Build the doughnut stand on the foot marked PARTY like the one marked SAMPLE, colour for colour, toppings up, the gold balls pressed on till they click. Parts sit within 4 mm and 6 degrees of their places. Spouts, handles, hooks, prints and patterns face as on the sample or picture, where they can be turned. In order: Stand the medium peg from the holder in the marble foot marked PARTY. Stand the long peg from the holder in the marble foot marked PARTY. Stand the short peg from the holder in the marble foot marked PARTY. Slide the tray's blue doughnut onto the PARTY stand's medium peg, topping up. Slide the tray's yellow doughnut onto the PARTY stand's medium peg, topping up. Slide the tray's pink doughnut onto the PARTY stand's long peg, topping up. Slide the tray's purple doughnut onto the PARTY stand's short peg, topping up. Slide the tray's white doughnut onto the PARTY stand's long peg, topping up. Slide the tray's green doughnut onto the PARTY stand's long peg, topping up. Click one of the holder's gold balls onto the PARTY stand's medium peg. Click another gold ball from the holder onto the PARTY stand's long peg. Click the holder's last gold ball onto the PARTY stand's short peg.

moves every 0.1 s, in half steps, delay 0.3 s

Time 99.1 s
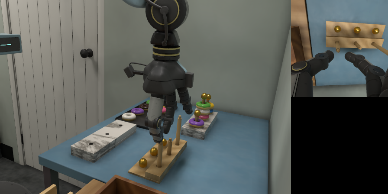C516 R518559383504600508544491589024t500475676i530623659m500523678r470623659e415437399

R498540501t500502500i500502498m500499500r500502498
R498536501t500505500m500496500
R500522500
R500510500t500505500m500496500
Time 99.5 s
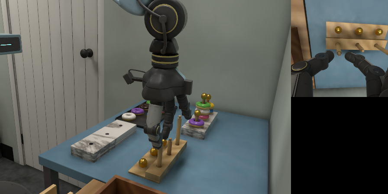C516 R517564382503600508544491589024t500475676i530623659m500523678r470623659e416439399

Rt500505500m500496500
Rt500505500m500496500
Rt500505500m500496500
R500498500t500505500m500496500
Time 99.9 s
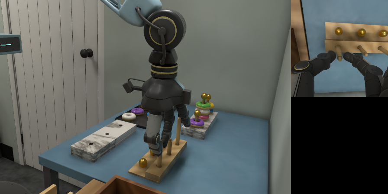C516 R518569382504600508544491589015t500480676i530622659m500518678r470622659e417442398

R500486500t500508497i500501499m500487495r500501499
R499470502t500517491i500498502m500473486r500498502
R492448515t500524487i500494505m500462478r500494505
R484434531i500492506m500464479r500492506
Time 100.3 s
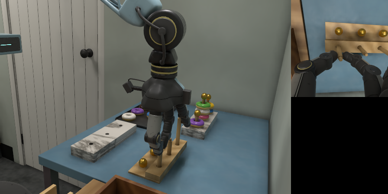C516 R518569382504600508544491589009t500484676i530622660m500516678r470622660e417442398

R468442560t500524488i500492506m500463479r500492506
R456464582500502500500i500494504r500494504
R449484596i500498501r500498501e473434530
R448494599
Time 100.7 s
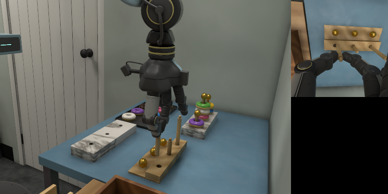C516 R515557387504600508544491589005t500486675i530613667m500515677r470613667e414433400

R447502597
R447504597
R448506599
R449506596
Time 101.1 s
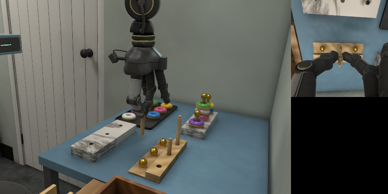C516 R504554408505600507544492589005t500486675i530604673m500515677r470604673e408418407

R452510591
R458514582
R469518556
R483520529
